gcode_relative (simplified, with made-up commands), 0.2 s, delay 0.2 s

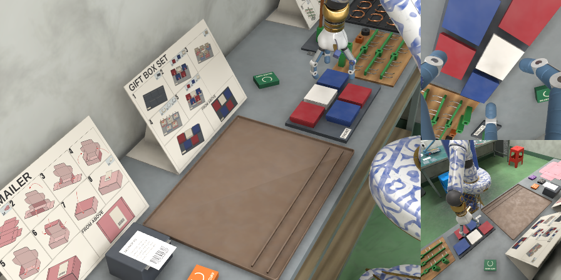R 483 -307 136, 3 -3 -100, 100 -2 3, 100, tips 0 -71 147, 44 26 147, -45 26 146. Base. Camera -44 1222 1172, 42 -65 -63, -86 -50 -6

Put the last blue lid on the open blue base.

G91 G1 X-6.2 Y14.5 Z5.1 A0.0 B0.0 C0.0 S100.6
